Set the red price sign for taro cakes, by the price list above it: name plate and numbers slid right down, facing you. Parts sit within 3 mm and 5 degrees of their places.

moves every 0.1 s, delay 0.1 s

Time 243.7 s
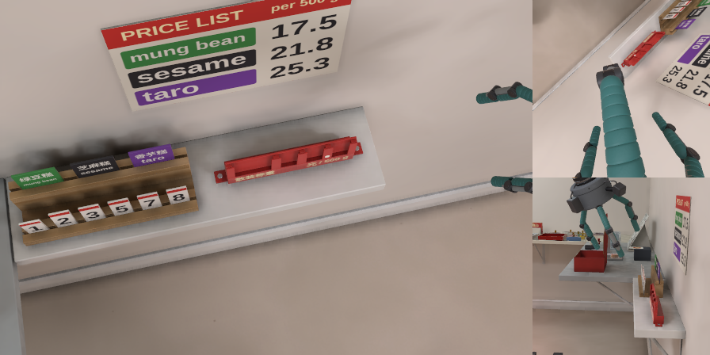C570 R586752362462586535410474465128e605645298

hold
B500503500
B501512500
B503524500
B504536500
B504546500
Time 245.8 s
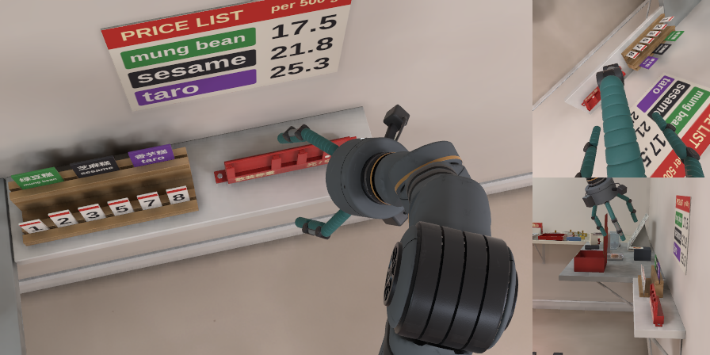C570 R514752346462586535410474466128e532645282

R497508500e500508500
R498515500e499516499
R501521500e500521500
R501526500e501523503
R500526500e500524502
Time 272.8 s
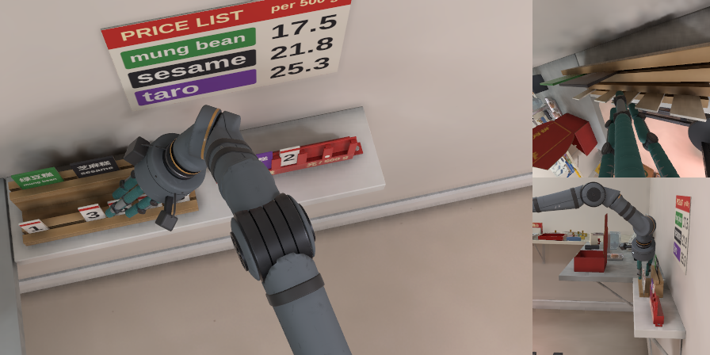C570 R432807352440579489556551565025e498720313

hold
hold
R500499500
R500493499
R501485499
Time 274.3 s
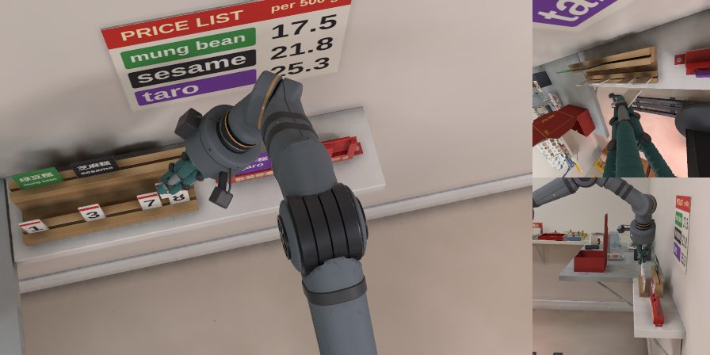C570 R459787355442581489557550565008e514703311

R552498514500500497500
R551497515499500498500
R551497515499500498500
R551498514499500498500
R549498514500500498500
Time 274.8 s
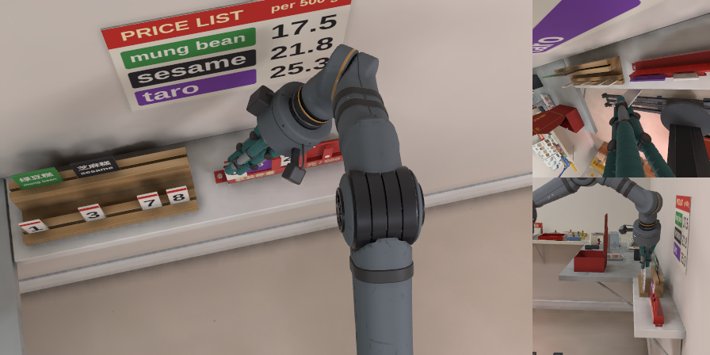C570 R489785364446583489560547565008e534702318

R546499514500500498500
R539500514500500498500
R533501514
R528503513
R525503513500500500500
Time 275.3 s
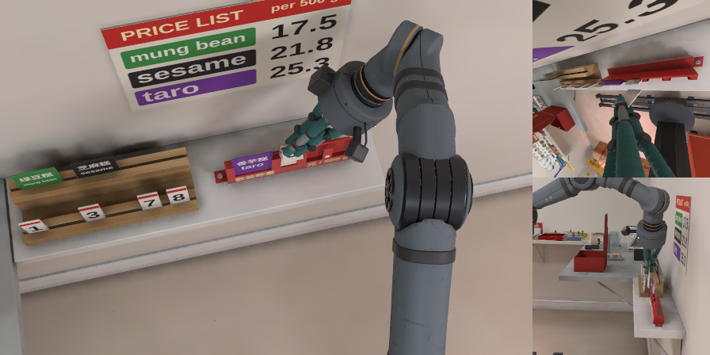C570 R510785371448585489561546565008e545706323

R519503510
R514502507
R506501504
hold
R500500500
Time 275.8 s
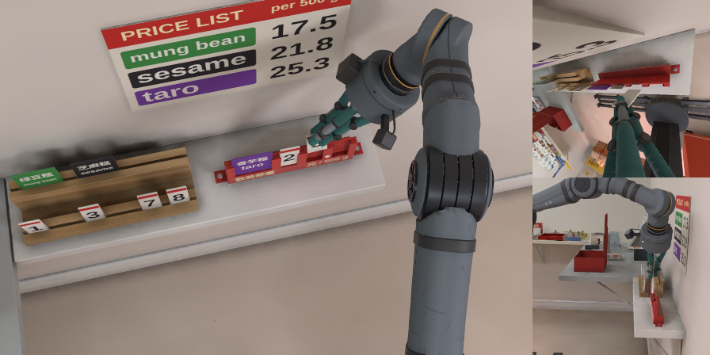C570 R519786376448585489561546565008e552712327

hold
hold
hold
R500503502500500499500
R500505504501500499500
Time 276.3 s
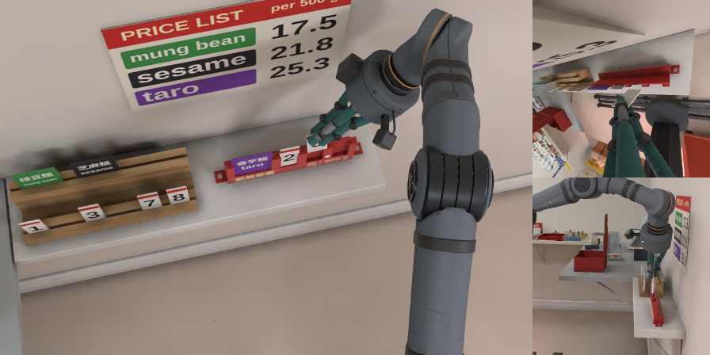C570 R519786376448585489561546565008e552711327

R499505504
R499503503
R499502502
R499502503
R499502502
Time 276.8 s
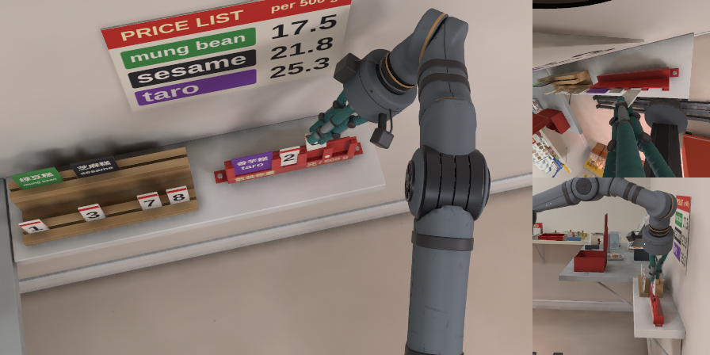C570 R518788378449585489561545565008e552714328

R500502501
R499502500
R498502500
R500504500499500503500
R503507501499500507500
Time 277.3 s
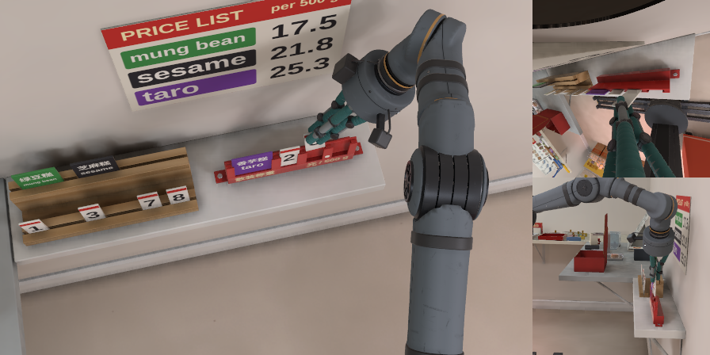C570 R518789378449585489561545565008e552715329

R505511501499500508500
R504512500499500506500
R501514499499500503500
R501515500
R501515500
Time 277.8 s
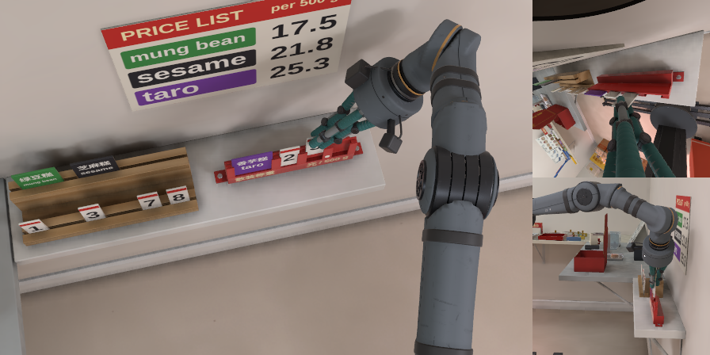C570 R520796378441579487556552564008e557723331

R500513500
R500510500
R500507500
hold
hold
